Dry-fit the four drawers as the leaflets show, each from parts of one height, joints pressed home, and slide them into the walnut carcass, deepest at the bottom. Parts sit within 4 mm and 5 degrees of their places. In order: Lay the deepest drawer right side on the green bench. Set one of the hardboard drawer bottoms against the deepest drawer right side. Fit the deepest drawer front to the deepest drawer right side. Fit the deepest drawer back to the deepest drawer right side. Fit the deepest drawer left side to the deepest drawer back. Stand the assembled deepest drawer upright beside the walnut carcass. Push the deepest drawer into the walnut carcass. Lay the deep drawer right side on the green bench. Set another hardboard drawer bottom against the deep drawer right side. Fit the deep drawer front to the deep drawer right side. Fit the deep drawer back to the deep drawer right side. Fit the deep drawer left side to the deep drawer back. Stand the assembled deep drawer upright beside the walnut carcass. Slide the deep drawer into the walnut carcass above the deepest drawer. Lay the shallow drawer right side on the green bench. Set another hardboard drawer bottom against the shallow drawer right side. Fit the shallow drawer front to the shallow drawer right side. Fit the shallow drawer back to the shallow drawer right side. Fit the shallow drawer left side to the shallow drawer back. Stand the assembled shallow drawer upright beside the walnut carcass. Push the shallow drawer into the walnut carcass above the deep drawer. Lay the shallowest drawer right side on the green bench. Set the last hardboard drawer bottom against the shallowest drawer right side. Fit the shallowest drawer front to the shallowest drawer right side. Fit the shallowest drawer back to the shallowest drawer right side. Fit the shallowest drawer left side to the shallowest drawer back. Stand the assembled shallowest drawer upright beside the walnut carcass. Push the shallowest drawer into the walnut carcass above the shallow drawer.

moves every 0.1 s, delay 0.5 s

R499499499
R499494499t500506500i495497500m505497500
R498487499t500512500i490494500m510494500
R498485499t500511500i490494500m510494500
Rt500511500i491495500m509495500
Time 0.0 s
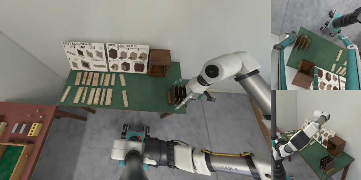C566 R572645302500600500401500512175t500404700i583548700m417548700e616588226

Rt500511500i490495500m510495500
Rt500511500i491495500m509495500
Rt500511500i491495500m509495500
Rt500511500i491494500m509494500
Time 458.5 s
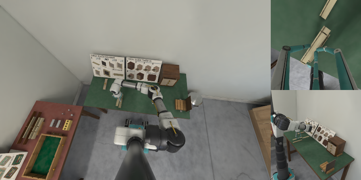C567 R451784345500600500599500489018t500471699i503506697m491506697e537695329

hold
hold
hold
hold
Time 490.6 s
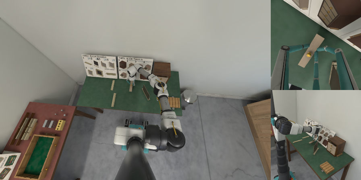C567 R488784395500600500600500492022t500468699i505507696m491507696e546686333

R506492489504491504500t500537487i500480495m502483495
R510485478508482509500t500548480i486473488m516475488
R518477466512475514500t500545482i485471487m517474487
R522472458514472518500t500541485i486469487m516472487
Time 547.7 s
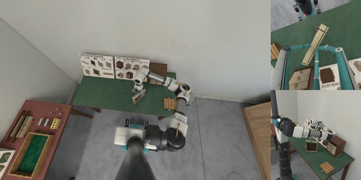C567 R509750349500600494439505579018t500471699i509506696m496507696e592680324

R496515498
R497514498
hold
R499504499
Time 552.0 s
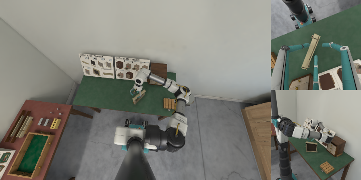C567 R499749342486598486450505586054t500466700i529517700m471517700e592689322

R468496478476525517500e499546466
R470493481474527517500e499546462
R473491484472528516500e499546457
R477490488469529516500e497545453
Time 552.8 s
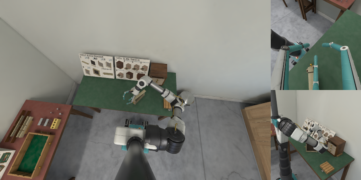C567 R475747326441573465490537593054t500466700i529517700m471517700e591717303

R504496507464529515500e494533435
R509497509468527516500e492529433
R513498510472526517500e489525432
R517498511478525517500e486521431
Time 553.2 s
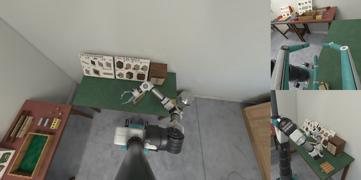C567 R468742324418546466510570571054t500466700i529517700m471517700e589732286

R520498511484525517500e483517431
R525499511489525515500e482513431
R529502510493525513500e481509432
R533504508495525511500e480505433
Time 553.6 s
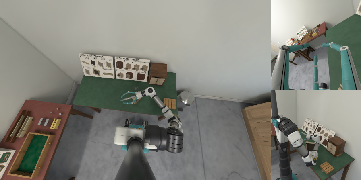C566 R468738328403519483513594532054t500466700i529517700m471517700e586742265

R537507506496525509500e479501435
R541511504496525506500e480497437
R543514502496524504500
R544516499496523502500
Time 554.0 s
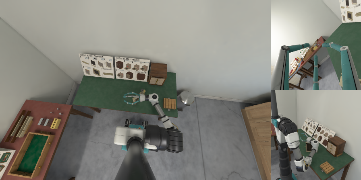C566 R476737334400499510501599512054t500466700i529517700m471517700e581747242

R543517496496521501500
R542517493496520500500
R540517492496518499500
R537516491496516498500
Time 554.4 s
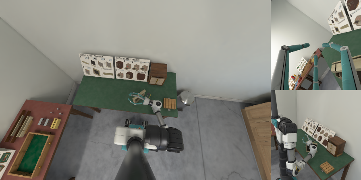C566 R490739339408491538494600507054t500466700i529517700m471517700e574746222

R534515490496514498500
R529513490497512498500
R524511491497510498500
R519508493498508498500
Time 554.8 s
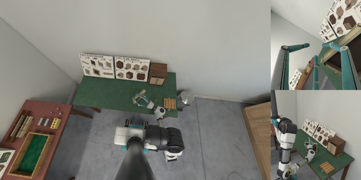C566 R505745339420493560494600504054t500466700i529517700m471517700e569742206

R513506495498506498500
R507503497
hold
R501500500
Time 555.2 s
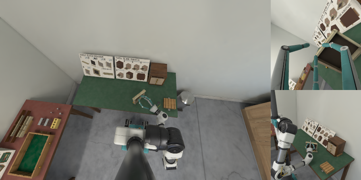C566 R518751337430497572497600501054t500466700i529517700m471517700e565738196

hold
hold
hold
hold
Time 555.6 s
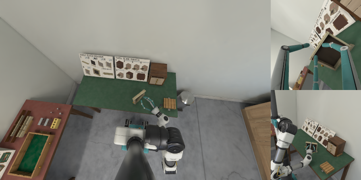C566 R523753336435500576499600499054t500466700i529517700m471517700e564737193

hold
R499500501
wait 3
R495503506t500504500i496498500m504498500
R491506511t500510500i491495500m509495500
R487509515499500501500t500502499i497498499m503498499
R486509517t500509498i489494497m511494497
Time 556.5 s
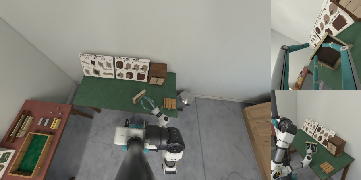C566 R523753336435500576499600499054t500466700i529517700m471517700e564737193

R486509516t500505500i496498500m504498500
R486507516t500503501
R486505515t500500501i500500501m500500501
R487502515t500509498i489493497m511493497
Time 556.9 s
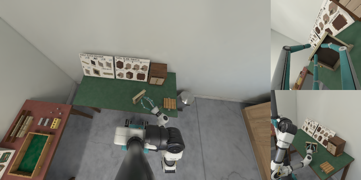C566 R521755339435500576498600499040t500473699i522513700m477513700e563739196

R488501514t500502500i500499500m500499500
R489500512i503502501m497502501
R492499508t500496501
hold
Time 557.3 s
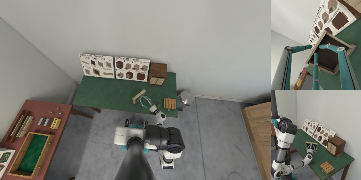C566 R516758344435500576497600498031t500477700i518511699m482511699e560742201

Ri501500500
hold
hold
Rt500505500i496498500m504497500
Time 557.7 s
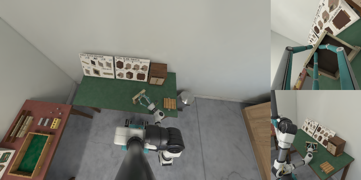C566 R513758348435500576497600498028t500480699i517510699m483510699e560744205

hold
Rt500505500i496498500m504497500
Rt500505500i496498500m505498500
Rt500505500i496498500m505498500
Rt500505500i496497500m505497500
Rt500499500i496497500m505496500
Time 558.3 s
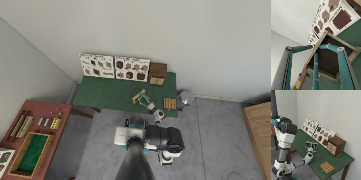C566 R513758348435500576498600498023t500482699i516509699m484509700e560744205

Ri501500500m505496500
Rt500500499m506496499
Rt500503499i498498499m502498499
Rt500518493i479487491m518488490
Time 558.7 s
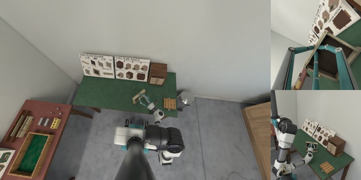C566 R513758348435500576498600498013t500487700i511507700m490507700e560744205

Rt500532486i462478479m535478478
Rt500541479i455473469m543471468
Rt500539481i457473470m544472468
R499496499
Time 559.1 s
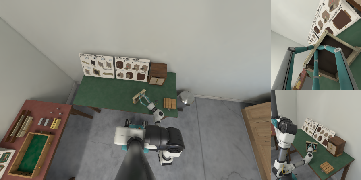C566 R513758348435500576498600498011t500485700i511507700m494505700e560744205

R501489497500501500500
R507486490
R516489480
R521494474496500505500
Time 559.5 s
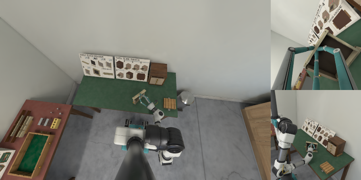C566 R513758348435500576498600498002t500489698i504505697m497505698e560744205

R520498474488499514500
R514498481479499524500
R508499490472499532500
R502499496468499538500
